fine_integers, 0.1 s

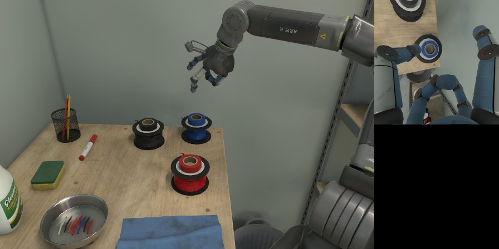R 536 -108 213, 47 -2 -88, -4 -100 0, 78, tips 0 -47 146, 86 0 147, 0 47 146, 21 0 95. Camera -56 508 561, 64 -58 -50, -67 -74 1
53608,-10845,21295,30340,-587,7658,7794,0,-4737,14649,8567,0,14672,28,4657,14635,2056,0,9460

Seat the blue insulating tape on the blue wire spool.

done
